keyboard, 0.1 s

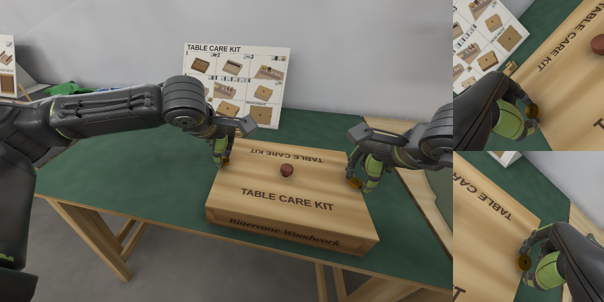R 298 328 301, 0 100 -1, 23 1 97, 13, tips 3 27 125, 27 65 125, 7 45 69, -10 42 62, -22 41 55. L -8 325 373, 0 100 1, -43 1 -90, 11, tips 15 -29 124, 15 -65 125, 7 -45 63, -10 -43 56, -22 -42 51. Base. Camera 416, 0 63 78, 100 0 0

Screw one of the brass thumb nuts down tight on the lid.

R> x5 thumb -2 1 0 index 2 -1 0 L> x11
